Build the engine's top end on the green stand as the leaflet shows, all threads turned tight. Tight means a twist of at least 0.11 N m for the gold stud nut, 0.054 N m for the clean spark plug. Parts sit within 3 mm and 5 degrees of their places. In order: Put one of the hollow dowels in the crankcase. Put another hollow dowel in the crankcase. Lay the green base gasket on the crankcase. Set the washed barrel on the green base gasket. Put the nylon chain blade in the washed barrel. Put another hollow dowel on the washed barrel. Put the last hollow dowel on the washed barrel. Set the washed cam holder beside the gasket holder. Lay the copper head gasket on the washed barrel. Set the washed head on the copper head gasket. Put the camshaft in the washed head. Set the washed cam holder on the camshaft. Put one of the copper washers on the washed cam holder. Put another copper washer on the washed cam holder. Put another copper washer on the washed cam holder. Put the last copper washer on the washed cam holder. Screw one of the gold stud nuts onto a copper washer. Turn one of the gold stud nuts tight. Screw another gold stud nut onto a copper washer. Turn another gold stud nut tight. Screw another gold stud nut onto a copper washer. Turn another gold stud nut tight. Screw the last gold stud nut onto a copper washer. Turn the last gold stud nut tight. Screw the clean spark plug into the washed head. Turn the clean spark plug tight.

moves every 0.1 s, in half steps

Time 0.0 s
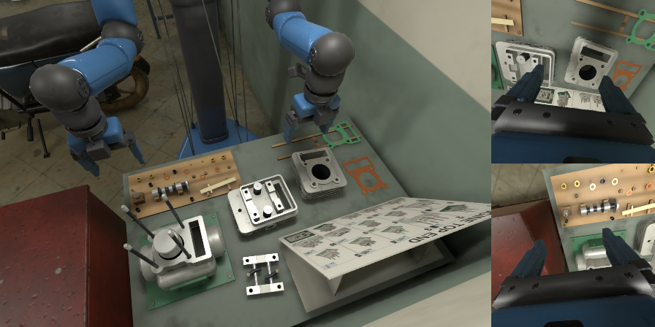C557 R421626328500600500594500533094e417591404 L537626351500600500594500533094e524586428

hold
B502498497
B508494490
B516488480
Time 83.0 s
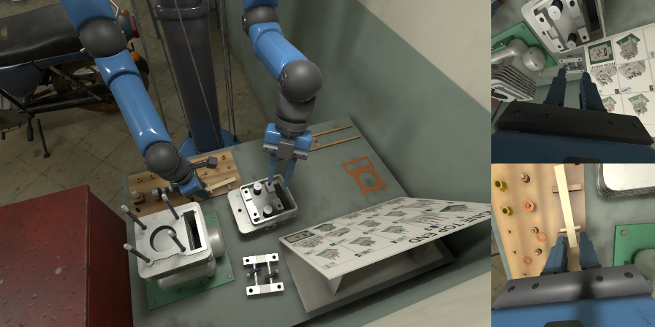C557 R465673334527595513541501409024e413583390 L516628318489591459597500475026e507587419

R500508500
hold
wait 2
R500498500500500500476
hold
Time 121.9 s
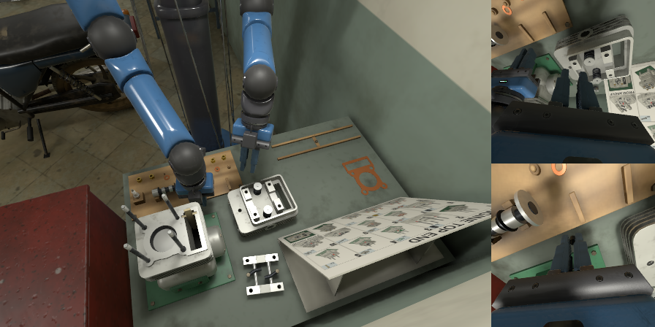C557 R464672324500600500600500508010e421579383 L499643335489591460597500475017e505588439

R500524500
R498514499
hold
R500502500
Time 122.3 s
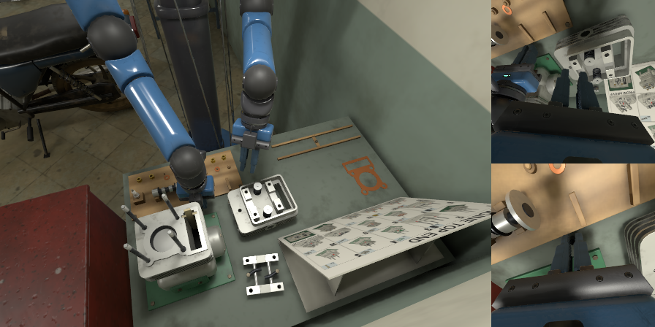C557 R464676324500600500600500508010e423578381 L499643335489591460597500475017e505588439

hold
hold
R499500502500500500511
hold
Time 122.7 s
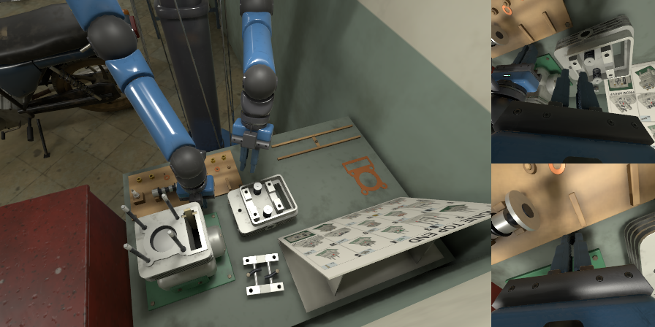C557 R464676324500600500600500508010e423578381 L499643335489591460597500475017e505588439

hold
hold
hold
hold
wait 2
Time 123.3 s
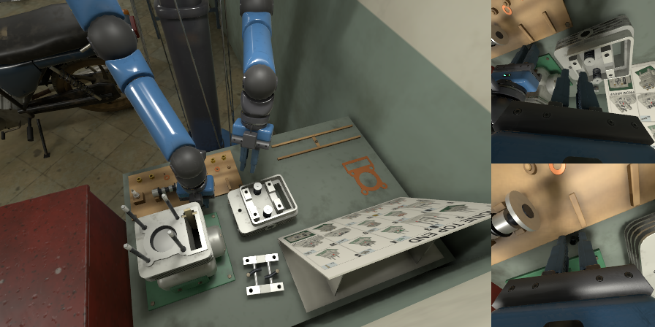C557 R464676324500600500600500508021e423578381 L499643335489591460597500475017e505588439

R500484500 L492504493494498500504
R498470499 L483508484487496499500
R487470499498498499500 L467516474481492499500
R472476499496492498500 L456522465475486498500
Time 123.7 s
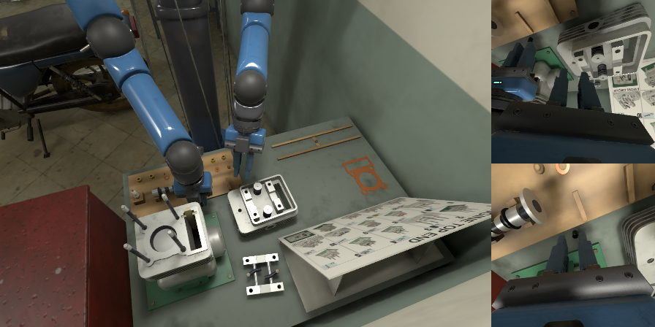C557 R462671324501600499600499510021e420580384 L494646331493586449598497480021e506587440

R449478503491484496500 L445528460470484499500
R429474506483478493500 L440532463468486500500
R419464514479478494500 L433538473467490502500
R415454524476478495500 L426544485466494504500
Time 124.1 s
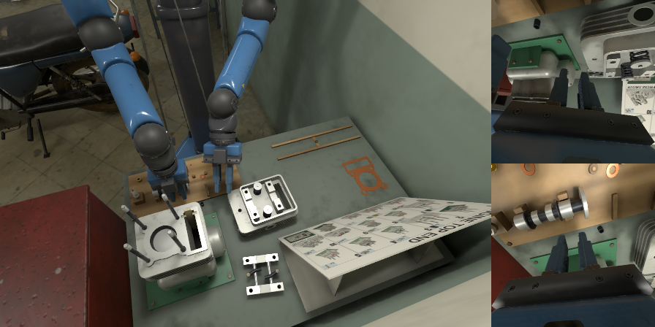C557 R446664326507599486597497525021e407586400 L480654323499571430599493491021e507588437

R420450532476478495500 L424546495471500508500
R425450536479480494500 L425546500478502513500
R426450539481482494500 L439536501487502512500
R423450540483482495500 L457522500493502508500
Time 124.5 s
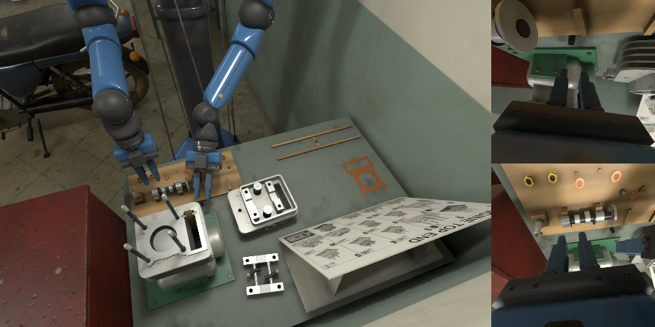C557 R429652334515595473592497540021e395588423 L465662323494560420600499491021e505588430

R424452543483480495500 L478510500496502505500
R429456542484482496500
R445466534488488497500
R465478522490492498500
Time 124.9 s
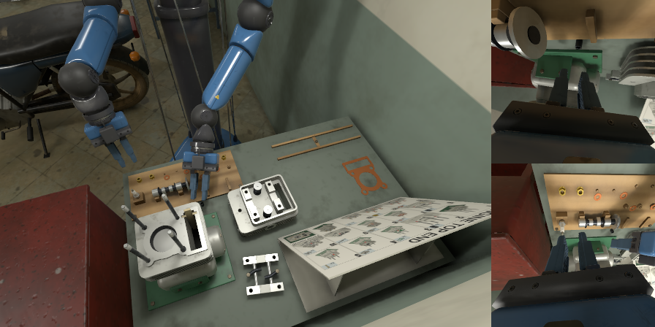C557 R415643342522591465586499551021e396584441 L464663323492559419600500490021e504588429

R483490510
hold
hold
hold
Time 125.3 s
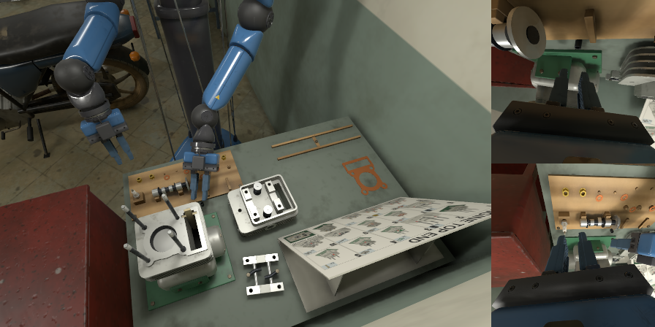C557 R414643343522591464586500552021e397583444 L464663323492559419600500490021e504588429

L500514500
L499530502
L499536502
L499538502
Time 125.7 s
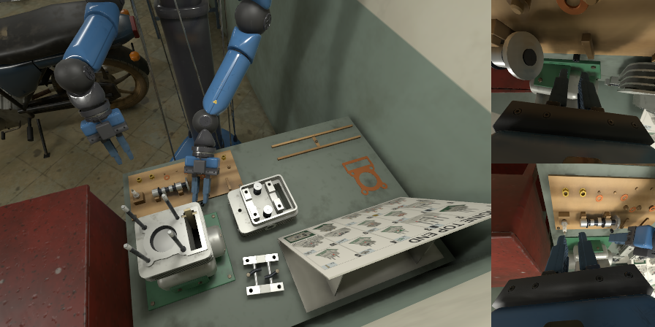C557 R414643343522591464586500551021e397583444 L464670323492559419600500490021e502588426

L499532502
L499522502
hold
hold
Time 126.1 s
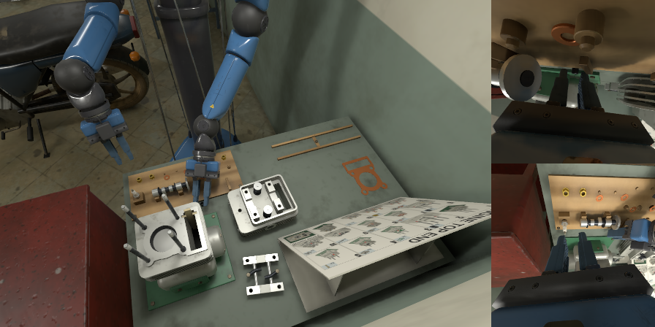C557 R414643343522591464586500551021e397583444 L464673323492559419600500490021e500588422

hold
L502500501502500501479
hold
L500500500
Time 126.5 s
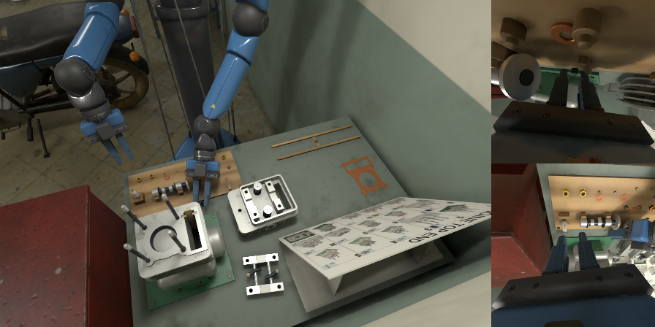C557 R414643343522591464586500551021e397583444 L464673323492559420600500490021e501588423

hold
hold
hold
hold
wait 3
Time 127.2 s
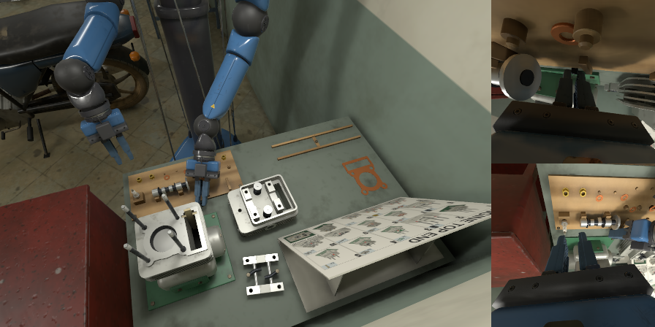C557 R414643343522591464586500551021e397583444 L464673323492559420600500490010e501588423

L500486500
L500468500
L497458497498500499500
L495450491
